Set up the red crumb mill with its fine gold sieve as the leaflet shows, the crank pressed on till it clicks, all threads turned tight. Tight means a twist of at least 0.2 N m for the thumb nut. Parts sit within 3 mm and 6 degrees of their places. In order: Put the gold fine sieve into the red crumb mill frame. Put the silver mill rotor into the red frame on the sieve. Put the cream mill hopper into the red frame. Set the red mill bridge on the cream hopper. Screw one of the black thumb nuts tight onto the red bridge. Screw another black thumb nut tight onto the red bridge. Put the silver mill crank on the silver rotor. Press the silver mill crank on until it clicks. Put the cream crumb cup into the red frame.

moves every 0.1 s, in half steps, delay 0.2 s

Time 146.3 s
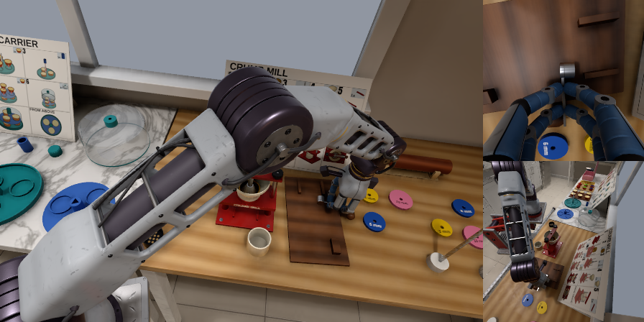C550 R578672362494600504518498598000t519494646i518507647m482508646r482494645e509563320

Rt500534475m500455462
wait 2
R500484500
R500468500498498498500
R500448500491490489500
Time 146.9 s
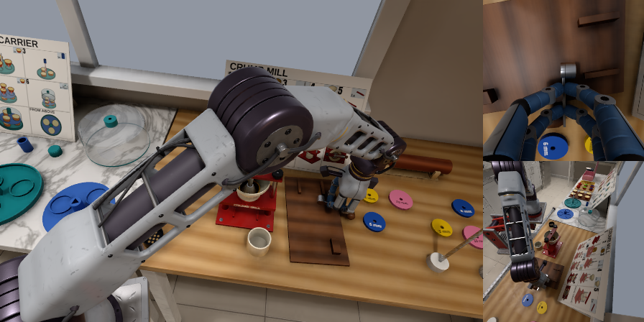C550 R578672362494600504518498598000t519494646i518507646m482507645r482494645e509563320

R496440504482480478500
R483436510473472469500
R470438519468468464500
R451436531464468464500
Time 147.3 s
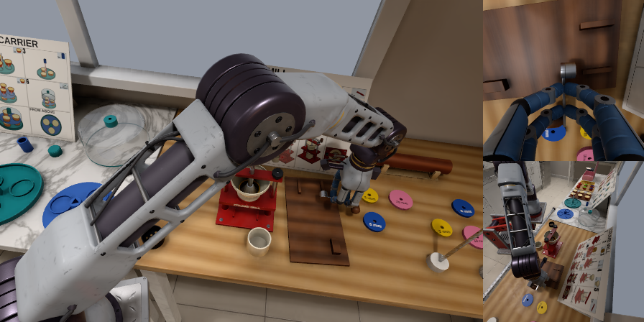C550 R578662362504600496509504600000t519494646i518507646m482507645r482494645e501555322

R434434537463468466500
R421436542461470470500
R419440542461472472500
R417446540459474474500
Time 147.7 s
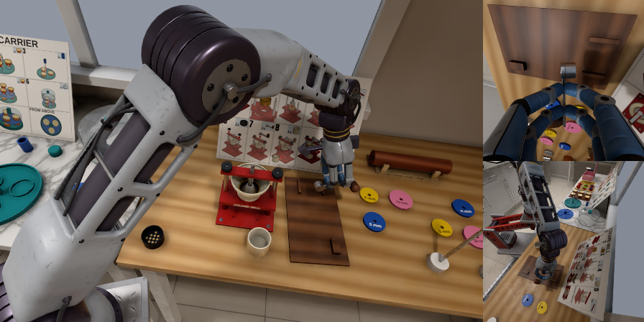C550 R568649367531592476490528596000t519494646i518507646m482507645r482494645e484545328

R418446530455474473500
R418448520451474473500
R418448512448476475500
R417448501448480476500
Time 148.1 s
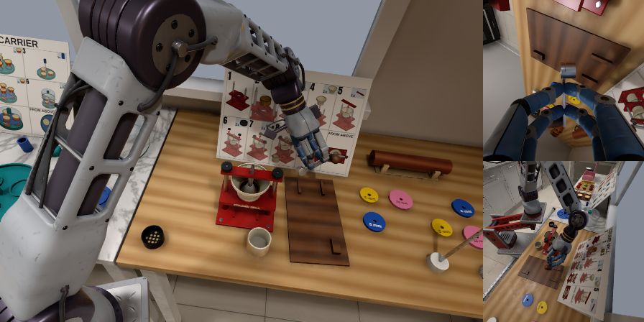C550 R552637373553574459481557580000t519494646i518507646m482507645r482494645e469540334

R416448493446482476500
R413450483448486478500
R414454479448488480500
R420464478448492480500
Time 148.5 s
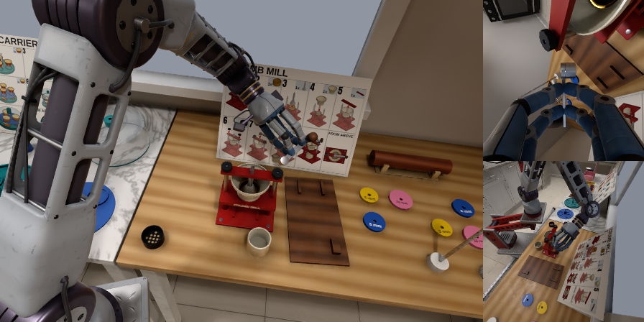C550 R536625372571546447484584551000t519494646i518507646m482507645r482494645e458539338

R430478481446494480500
R453498485450496483500
R473514491457498485500
R490522497471500491500
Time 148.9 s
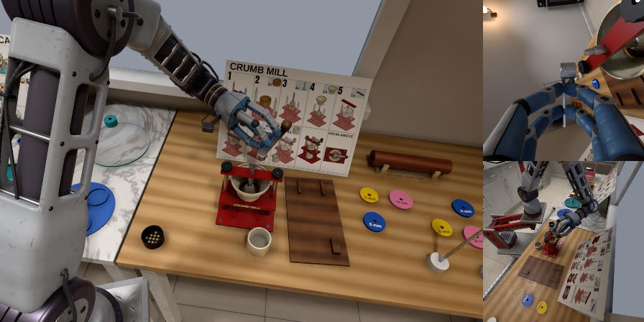C550 R522618369579519441492597522000t519494646i518507646m482507645r482494645e452539342

R496522498485500494500
R500514498
R500506500498502500500
hold
